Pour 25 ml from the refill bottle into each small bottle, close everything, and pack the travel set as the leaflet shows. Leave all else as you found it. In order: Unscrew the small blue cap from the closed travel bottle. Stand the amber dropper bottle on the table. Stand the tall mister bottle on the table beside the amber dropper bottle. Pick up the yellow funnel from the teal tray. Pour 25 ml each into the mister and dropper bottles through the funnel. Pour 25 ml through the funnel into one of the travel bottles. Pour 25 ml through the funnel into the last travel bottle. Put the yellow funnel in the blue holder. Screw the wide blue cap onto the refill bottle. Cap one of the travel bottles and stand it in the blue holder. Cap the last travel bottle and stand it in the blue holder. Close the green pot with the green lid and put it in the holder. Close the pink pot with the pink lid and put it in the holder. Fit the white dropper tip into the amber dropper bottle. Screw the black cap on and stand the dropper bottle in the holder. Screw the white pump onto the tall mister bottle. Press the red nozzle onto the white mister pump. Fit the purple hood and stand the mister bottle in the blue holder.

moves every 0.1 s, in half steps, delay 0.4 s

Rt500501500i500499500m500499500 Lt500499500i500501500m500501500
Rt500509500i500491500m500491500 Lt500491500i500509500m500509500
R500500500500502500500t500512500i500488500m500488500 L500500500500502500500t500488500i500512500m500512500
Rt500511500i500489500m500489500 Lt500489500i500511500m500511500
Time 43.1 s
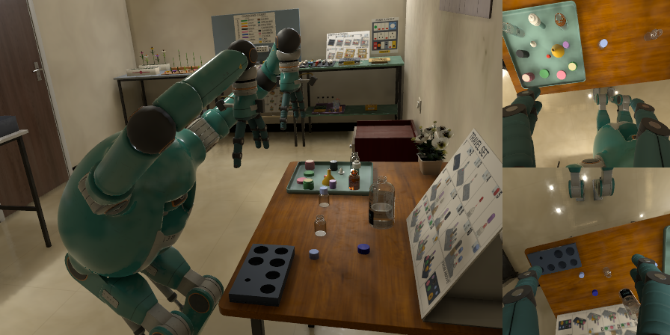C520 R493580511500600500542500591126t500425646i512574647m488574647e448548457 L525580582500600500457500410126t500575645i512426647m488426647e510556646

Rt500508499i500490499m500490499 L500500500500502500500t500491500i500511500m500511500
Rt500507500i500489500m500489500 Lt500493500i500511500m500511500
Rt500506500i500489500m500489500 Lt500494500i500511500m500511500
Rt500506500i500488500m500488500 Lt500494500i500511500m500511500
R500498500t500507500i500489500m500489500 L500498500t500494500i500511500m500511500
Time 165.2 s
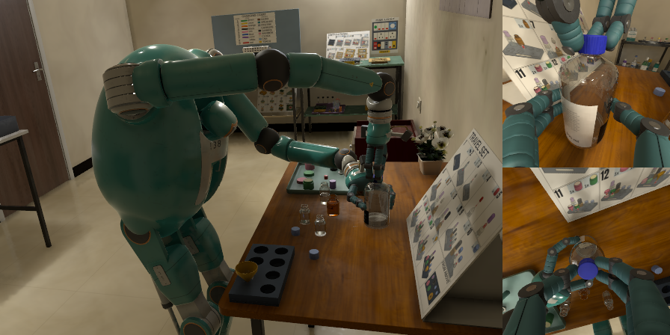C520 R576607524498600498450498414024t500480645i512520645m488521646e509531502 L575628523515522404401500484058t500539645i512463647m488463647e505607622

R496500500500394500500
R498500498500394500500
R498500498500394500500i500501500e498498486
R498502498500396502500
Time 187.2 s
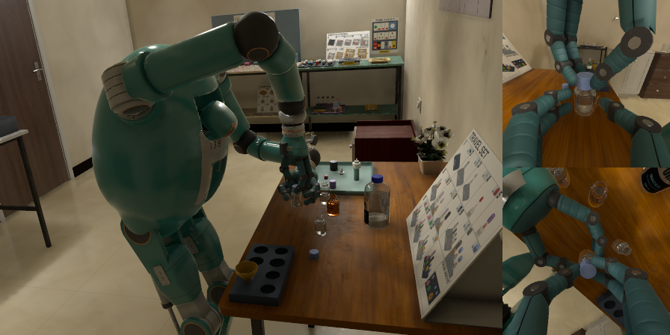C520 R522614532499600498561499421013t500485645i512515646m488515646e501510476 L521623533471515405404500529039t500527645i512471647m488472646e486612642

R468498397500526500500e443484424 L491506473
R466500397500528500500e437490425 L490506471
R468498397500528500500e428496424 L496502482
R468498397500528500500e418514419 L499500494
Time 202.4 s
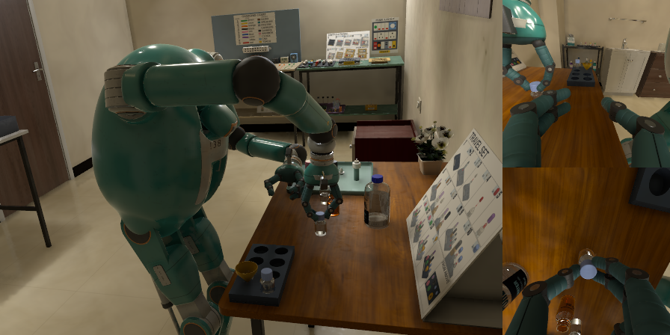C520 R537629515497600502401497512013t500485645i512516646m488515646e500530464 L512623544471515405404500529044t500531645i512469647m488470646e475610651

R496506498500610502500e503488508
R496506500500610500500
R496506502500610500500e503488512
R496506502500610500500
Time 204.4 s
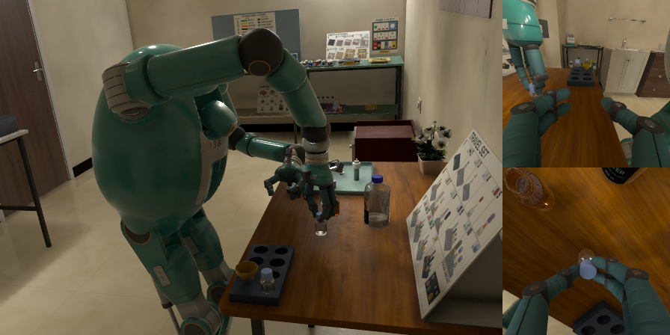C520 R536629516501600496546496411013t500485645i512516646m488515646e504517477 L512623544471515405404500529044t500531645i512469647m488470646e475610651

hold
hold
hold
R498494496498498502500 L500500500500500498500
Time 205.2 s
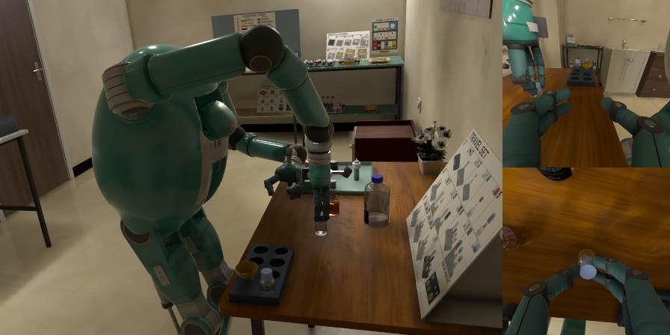C520 R536629516499600497499497400013t500485645i512516646m488515646e504516479 L512623544471515405404500529044t500531645i512469647m488470646e475610651

R474482501502410504500e489488479
R472488501502404504500e489494477
R470492502504402502500e491500475 L500502498
R472490501504400502500e489496477 L507498487
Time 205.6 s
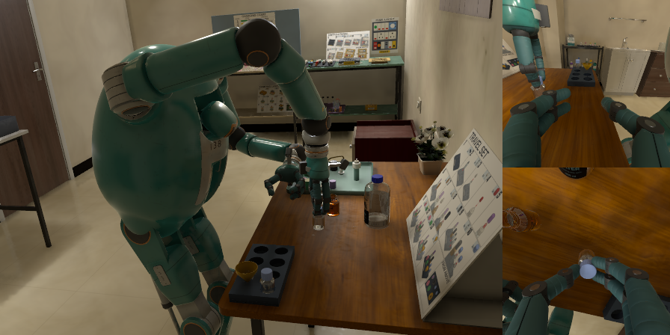C520 R535624516499600497515497401013t500485645i512516646m488515646e502513475 L512623544472515405404501529044t500531645i512469647m488470646e475610652

R470494502502400502500 L517500474
R472494501502402500500 L531506458
R470500502502402502500e492502483 L536516443
R472502501502406502500e495502489 L527522436
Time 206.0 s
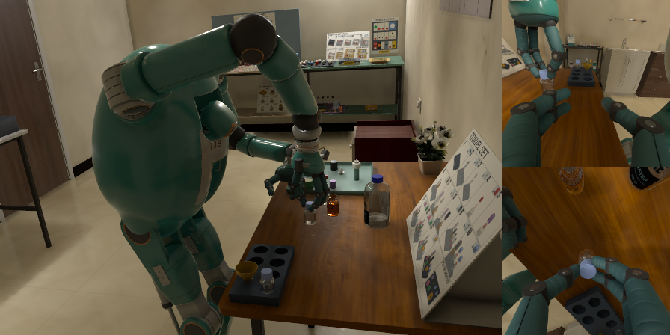C520 R528620516499600498580499439013t500485645i512516646m488515646e500511471 L512623544471515405404500529044t500531645i512469647m488470646e475610651

R476504501502414500500e497502490 L512524436
R480508500502434500500e499506492 L499520440
R488506501502456500500 L489510443
R494502501500478500500 L489506457
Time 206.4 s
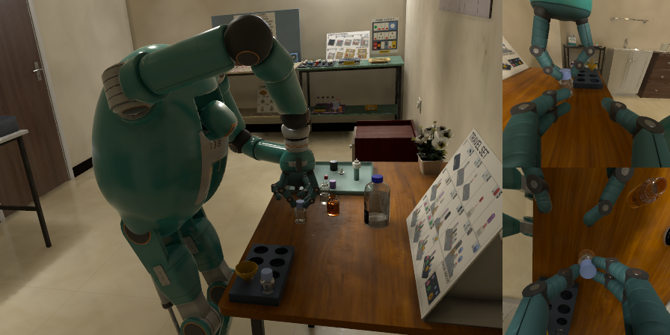C520 R522619516500600499599500510013t500485645i512516646m488515646e498511467 L518625535471515405404500529044t500531645i512469647m488470646e482612643

L493506475
L495504489
hold
hold
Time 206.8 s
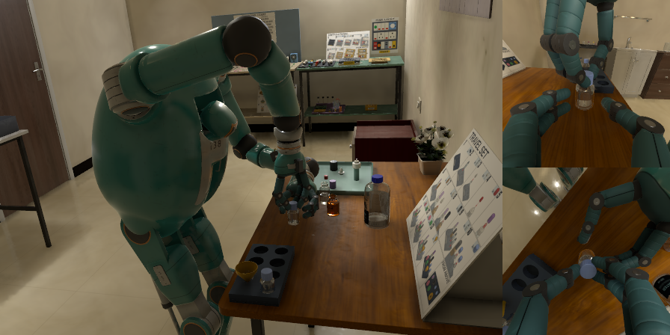C520 R518620517500600500582500558013t500485645i512516646m488515646e497511465 L518628522471515405404500529044t500531645i512469647m488470646e486615633

hold
hold
hold
hold
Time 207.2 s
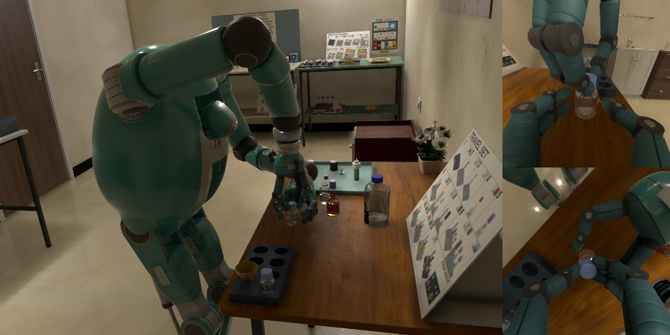C520 R517620517500600500580500560013t500485645i512516646m488515646e497512465 L517629518471515405404500529044t500531645i512469647m488470646e486615630

hold
R498500500502502498500t500524488i500478490m500480491 L500500502t500496501i500505500m500505500
R498500500502502496500t500525487i500477489
Rt500526487m500479490 Lt500496500i500505500
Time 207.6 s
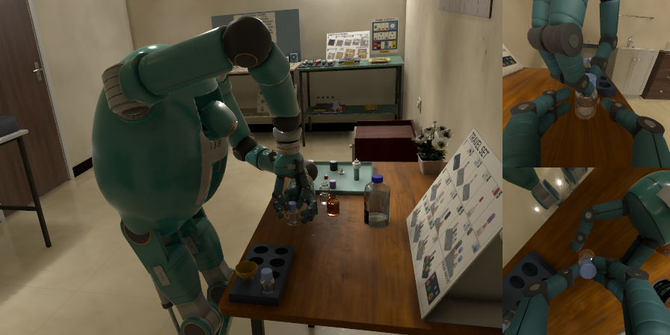C520 R517620517500600500580500560013t500485645i512516646m488515646e497512465 L517629518471515405404500529044t500531645i512469647m488470646e485615630

Lt500495500i500505500m500505500
R500500500500498500500 Lt500494500i500505500m500505500
Li500505500
Lt500495500i500505500m500505500
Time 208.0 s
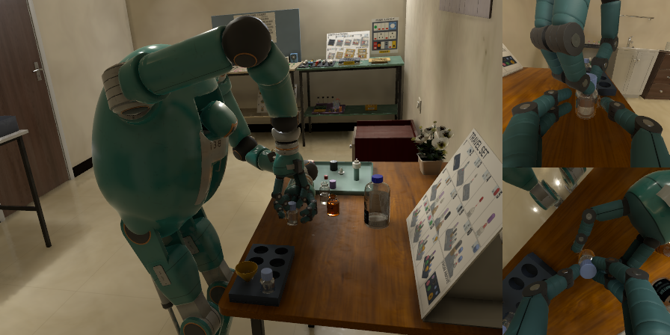C520 R517620517502600500581498559013t500485645i512515646m488515646e497511465 L517629519471515405404500529039t500528646i512472647m488472646e485615630

R500500500500506500500 Lt500495498i500504499m500504499
R500500500500534500500 Lt500483493i500512495m500512496
R500500502500566500500e503496508 Lt500472487i500522492m500521492
R500500502498580500500 Lt500470485i500524490m500524490
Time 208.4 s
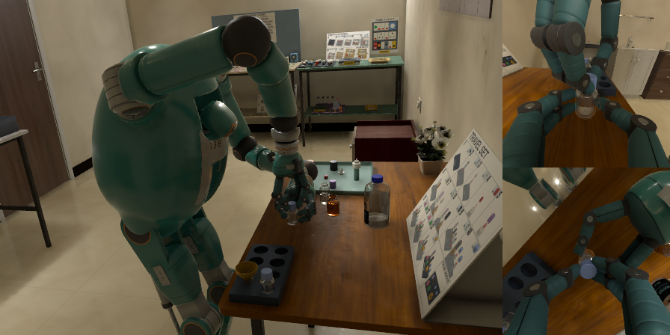C520 R517620517502600500580498560013t500485645i512515646m488514646e497511465 L517629519471515405404500529030t500523646i512477647m488477646e485615630

R500500500498582500500 Lt500471486i500524491m500523491
R500500500500582500500e501498506
R500502500500582500500
R500500502500584500500
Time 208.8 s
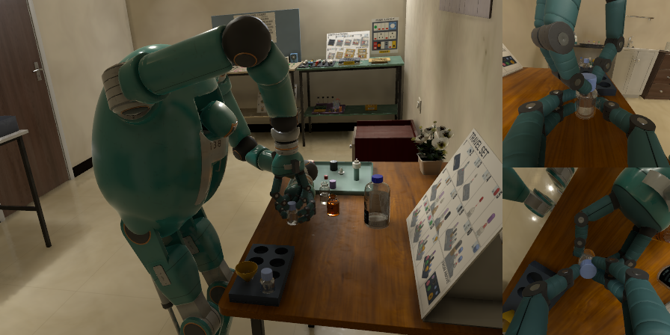C520 R517621517502600500593498537013t500485645i512516646m488514646e497511465 L517629519471515405404500529025t500521645i512478646m488478646e485615630

R500502502500578500500e503498506
R500500500500548500500
hold
hold
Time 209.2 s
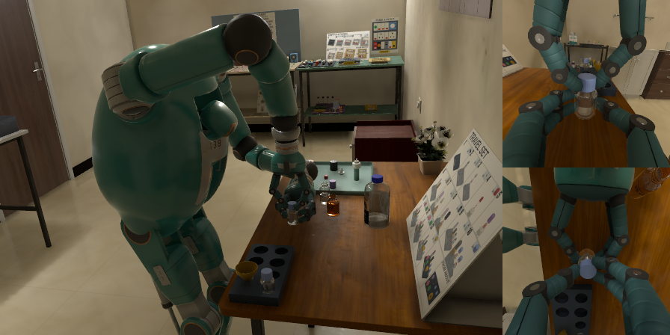C520 R517620517502600499599498484013t500485645i512516646m488514646e498510467 L517629518471515405404500529024t500520645i512478646m488478646e486615630

hold
R500500500500542500500 L500500502
R500500500500574500500e503498506
R502502500500554500500
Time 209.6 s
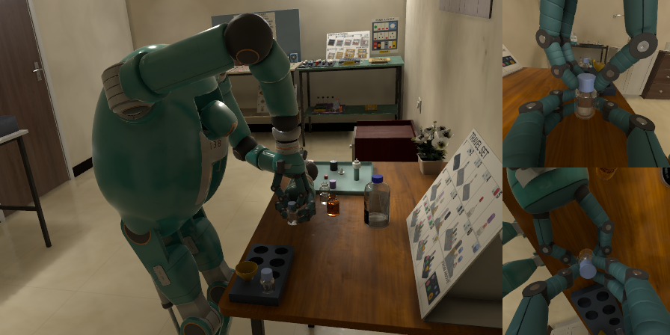C520 R517621517501600498582498443013t500485645i512515646m488514646e498510467 L517629519471515405404500529024t500520644i512478647m488478646e486615630

hold
R500498500500504500500
hold
hold
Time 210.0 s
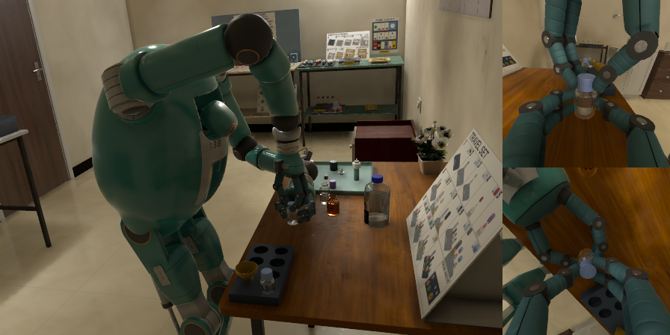C520 R517621517500600498569498427013t500485645i512515646m488514646e498510468 L517629519471515405404500529024t500519644i512478647m488478647e486615630

hold
hold
R500500500498520500500 L500500500500498498500t500474487
R500500500498534500500 Lt500482492i500517493m500517493
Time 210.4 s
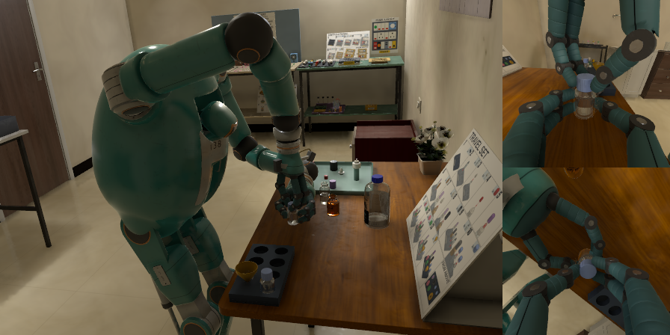C520 R517621517500600498557499418013t500485645i512515646m488514646e498510468 L517629519471515406404500530024t500519644i512477647m488477647e486615630

R500500500500524500500 Lt500499499i500504498m500504498
Lt500512502i500494499m500495499
L502500502500498502500t500514502i500493499m500494499
R500500498 Lt500514502i500492499m500492500
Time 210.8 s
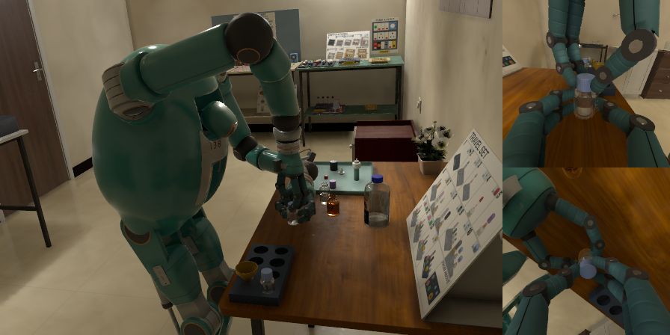C520 R517621517500600498552498415013t500485645i512515646m488515646e499510468 L517629519471515406404500529024t500519644i512477647m488477647e486615630

R496498486500498500500 L501498508t500506501i500496500m500495500
R490496471500494500500t500528484i500479491m500481491 L504498516t500501500m500498500
R484492448500490500500e473484459 L507496527
R477490426500486500500e459480444 L508496529
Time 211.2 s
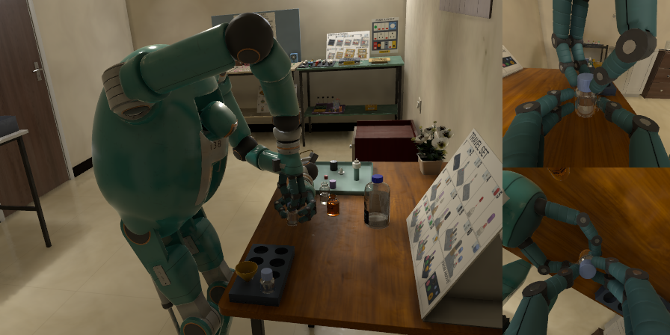C520 R517621517500600498543498410013t500485645i512515645m488514645e498510468 L517629519471515405404500529036t500526645i512473647m488474646e486615631

R471492413500482500500e450482435 L501498510
R469494407500482502500e441490427 L496502484
R469496407500482502500e429508412 L493506473
R471498407500482500500e419520409 L492504471
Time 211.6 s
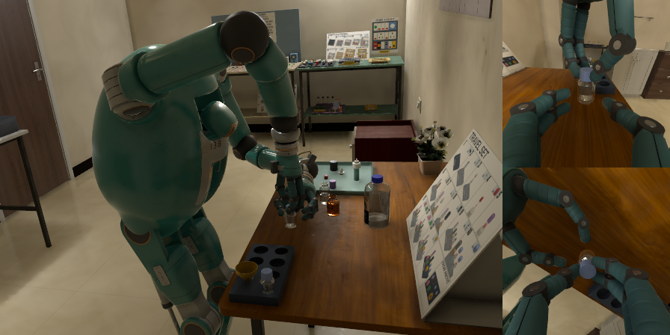C520 R515620511500600498547498412013t500485645i512516646m488514645e495508463 L518629522472515405404500529046t500532645i512469646m488469646e485615633

R471504407500482500500e416526419 L494504483
R471504409500482500500e411526428 L497500494
R471506411500484500500e417520444
R472510419498484500500e426518456
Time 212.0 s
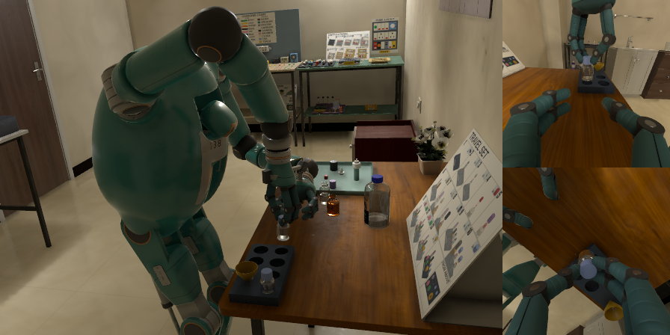C520 R509618491500600498558499419013t500485644i512516646m488514645e482507446 L518629521472515405404500529045t500532645i512469647m488469646e485615632

R480508438498488500500e442518469
R489504461500492500500
R494504481
R499500494
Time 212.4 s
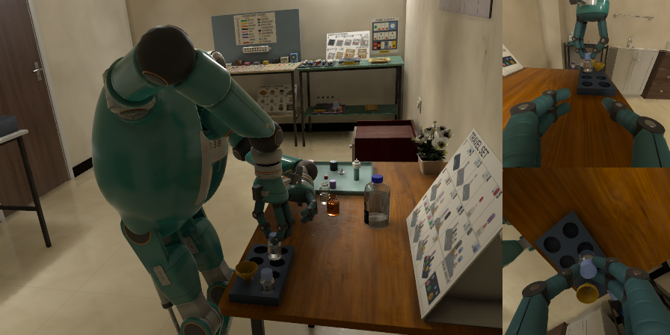C520 R503619473500600499568499426013t500485644i512516646m488514645e463512430 L517629519471515405404500529045t500532645i512469647m488469646e485615631

hold
hold
hold
hold
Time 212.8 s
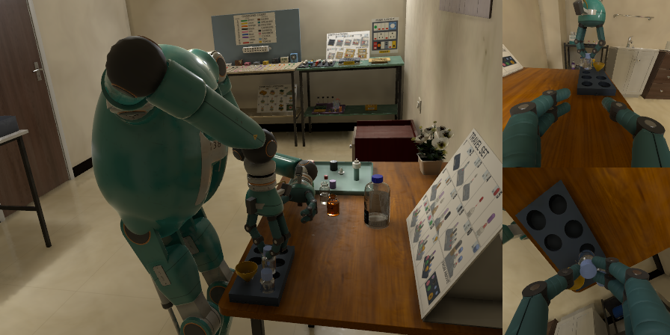C520 R500620461500600499573499432013t500485644i512516646m488514645e454515426 L517629519472515405404500529045t500532645i512469647m488469646e485615631

hold
hold
hold
R502504504500500498500
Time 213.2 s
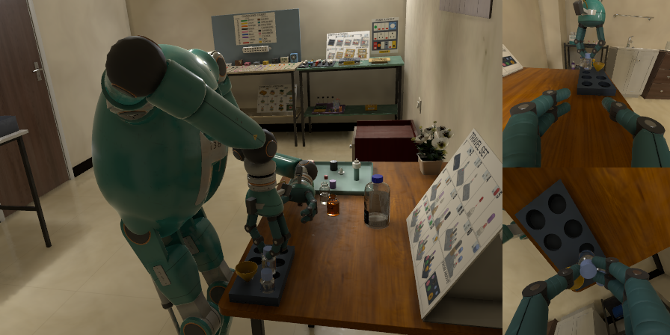C520 R500620461500600499573499432013t500485644i512516646m488514645e454515426 L517629519472515405404500529045t500532645i512469647m488469646e485615631

R507510507500500496500
R507510507502500496500
R505508505
R502508502500500498500
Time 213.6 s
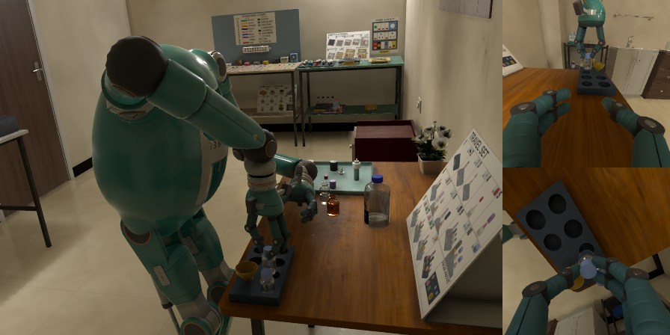C520 R500620461500600499573499432013t500485644i512516646m488514645e454515426 L517629519472515405404500529045t500532645i512469647m488469646e485615631

R500512500
R500512500
R500508500
R500504500
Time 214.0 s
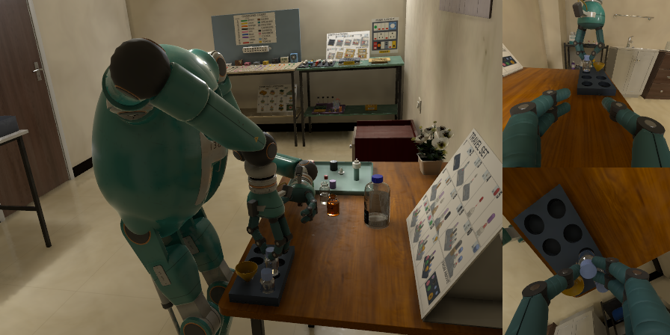C520 R501622462502600499573498432013t500485644i512516646m488514645e455516426 L517629519472515405404500529045t500532645i512469647m488469646e485615631

hold
hold
hold
R500506500
